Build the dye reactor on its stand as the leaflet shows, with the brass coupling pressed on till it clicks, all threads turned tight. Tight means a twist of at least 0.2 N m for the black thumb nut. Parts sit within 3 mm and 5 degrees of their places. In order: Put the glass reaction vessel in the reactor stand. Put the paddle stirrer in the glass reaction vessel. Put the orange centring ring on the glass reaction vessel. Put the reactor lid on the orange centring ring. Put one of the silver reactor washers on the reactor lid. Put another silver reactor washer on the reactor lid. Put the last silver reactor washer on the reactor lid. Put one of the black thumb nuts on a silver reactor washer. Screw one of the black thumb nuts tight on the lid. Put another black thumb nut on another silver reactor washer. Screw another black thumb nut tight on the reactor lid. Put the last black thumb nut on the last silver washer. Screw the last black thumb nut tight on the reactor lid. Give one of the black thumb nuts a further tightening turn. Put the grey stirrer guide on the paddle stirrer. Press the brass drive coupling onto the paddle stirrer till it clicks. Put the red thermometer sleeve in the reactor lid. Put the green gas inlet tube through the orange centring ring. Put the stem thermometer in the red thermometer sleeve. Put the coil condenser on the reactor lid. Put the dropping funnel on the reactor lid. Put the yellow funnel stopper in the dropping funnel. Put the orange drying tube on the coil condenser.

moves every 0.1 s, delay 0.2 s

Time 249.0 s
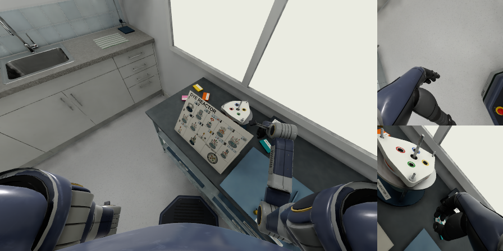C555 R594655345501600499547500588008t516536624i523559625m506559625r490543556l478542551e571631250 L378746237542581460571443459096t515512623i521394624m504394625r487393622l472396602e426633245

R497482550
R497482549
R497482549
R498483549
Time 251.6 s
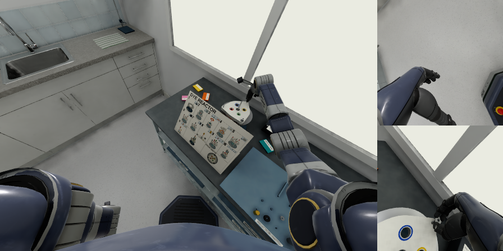C556 R591647400500600500547500588008t516536624i523559625m506559625r490543556l478542551e579600297 L379746236542581460571443459096t515512623i521394624m504394625r487393622l472396602e426633245

hold
R499500499
hold
hold
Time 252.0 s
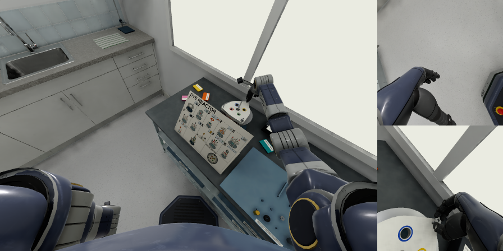C556 R591647400500600500547500588008t516536624i523559625m506559625r490543556l478542551e579600297 L379746236542581460571443459096t515512623i521394624m504394625r487393622l472396602e426633245

R500499498
hold
Rt500516494i498491497
R501500498
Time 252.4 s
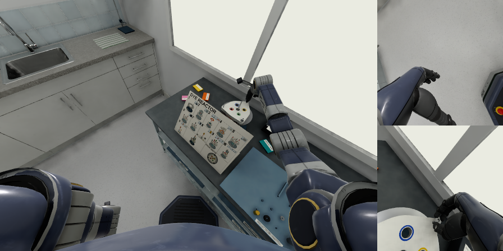C556 R591647400500600500547500588008t516536624i523559625m506559625r490543556l478542551e579600297 L379746236542581460571443459096t515512623i521394624m504394625r487393622l472396602e426633245

hold
hold
R501500499
R501500500
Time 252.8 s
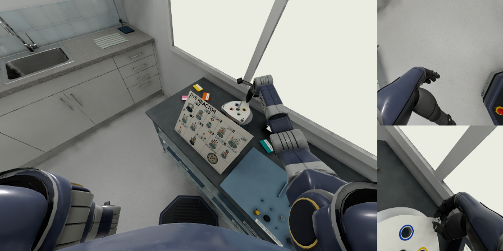C556 R591647400500600500547500588008t515536623i523559625m506559625r490543556l478542551e579600297 L379746236542581460571443459096t515512623i521394624m504394625r487393622l472396602e426633245

hold
R500500499
R500501499
R500503499
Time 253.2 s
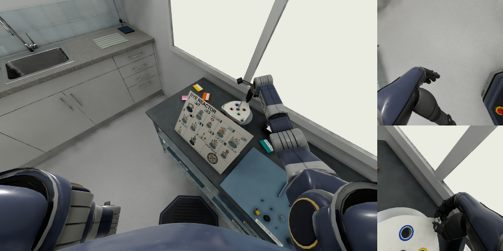C555 R591648400500600500547500588008t515536623i523559625m506559625r490543556l478542551e579600297 L379746236542581460571443459096t515512623i521394624m504394625r487393622l472396602e426633245

hold
hold
hold
hold
